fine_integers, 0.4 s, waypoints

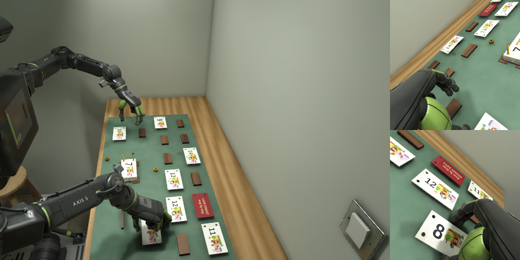R 497 -294 860, 0 0 -100, 100 1 0, 60, tips 15 9 124, 23 84 126, 6 84 125, -10 40 66, -21 39 60. L 439 249 924, -10 -19 -98, -89 45 0, 60, tips 15 -9 124, 23 -84 125, 6 -85 126, -10 -40 66, -22 -40 59. Base. Camera 482 -882 1587, 19 82 -53, 98 -19 6
49740,-29356,86007,22136,22279,-43,6035,1455,889,12424,2345,8410,12551,649,8438,12537,-985,4025,6640,-2098,3886,5960,43871,24860,92395,15476,-25153,1624,6035,1513,-907,12415,2345,-8433,12528,636,-8450,12563,-993,-4039,6605,-2160,-3955,5924,0,0,0

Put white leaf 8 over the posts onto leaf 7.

49743,-29317,85782,22143,22276,-33,4689,1455,1789,12424,2345,7510,12551,649,7538,12537,-993,4039,6573,-2071,3879,5965,43869,24870,92397,15475,-25152,1626,6054,1525,-894,12479,2365,-8420,12543,631,-8466,12574,-996,-4038,6592,-2141,-3955,5926,-1,-8,1
